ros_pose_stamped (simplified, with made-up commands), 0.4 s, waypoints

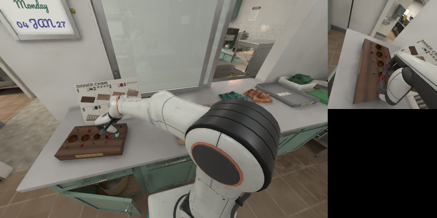R 483 362 1026, 1 1 -100, 57 82 2, 5, tips 24 46 154, 26 83 157, 9 63 94, -14 59 84, -31 57 77. Base. Camera 25 139 1563, 75 -17 -64, -21 -98 0
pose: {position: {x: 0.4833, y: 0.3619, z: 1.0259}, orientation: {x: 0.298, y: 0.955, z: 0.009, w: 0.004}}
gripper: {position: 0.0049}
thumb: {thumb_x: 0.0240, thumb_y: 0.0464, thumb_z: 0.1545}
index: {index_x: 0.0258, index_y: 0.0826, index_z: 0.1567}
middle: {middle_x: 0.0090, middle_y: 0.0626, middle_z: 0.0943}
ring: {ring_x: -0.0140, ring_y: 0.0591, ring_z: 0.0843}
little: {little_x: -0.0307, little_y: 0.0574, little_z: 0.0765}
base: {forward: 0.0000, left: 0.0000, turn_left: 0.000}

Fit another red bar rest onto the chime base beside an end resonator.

pose: {position: {x: 0.4841, y: 0.4065, z: 1.0058}, orientation: {x: 0.299, y: 0.954, z: 0.017, w: 0.005}}
gripper: {position: 0.0000}
thumb: {thumb_x: 0.0260, thumb_y: 0.0494, thumb_z: 0.1535}
index: {index_x: 0.0259, index_y: 0.0795, index_z: 0.1551}
middle: {middle_x: 0.0090, middle_y: 0.0629, middle_z: 0.0947}
ring: {ring_x: -0.0140, ring_y: 0.0592, ring_z: 0.0837}
little: {little_x: -0.0297, little_y: 0.0574, little_z: 0.0755}
